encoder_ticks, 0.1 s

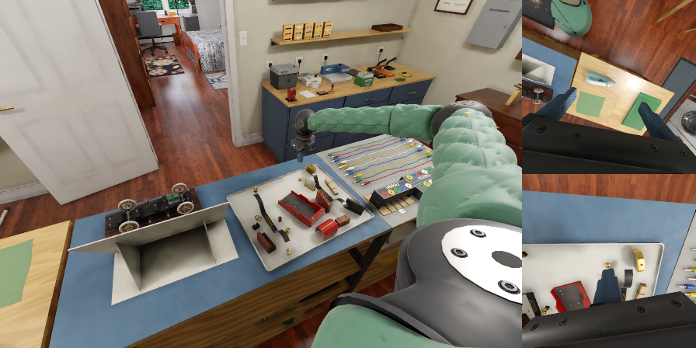R joints 72 71 -92 82 -94 69 5, 740 -683 119, 0 0 -100, 12 -99 0, 0. L joints 36 113 -17 113 116 -101 15, 469 649 656, 0 0 -100, 0 100 0, 110. Torso joints 883. Base. Head -34 41. Camera 129 -47 789, 62 -42 -66, -56 -83 0
2863,2859,1000,2987,982,2838,2109,0,2455,3334,1856,3335,3365,902,2221,110,883,0,0,2048,1664,2518

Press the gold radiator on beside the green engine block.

2859,2863,1003,2968,989,2838,2085,0,2454,3333,1857,3335,3365,901,2221,110,883,0,0,2048,1664,2518
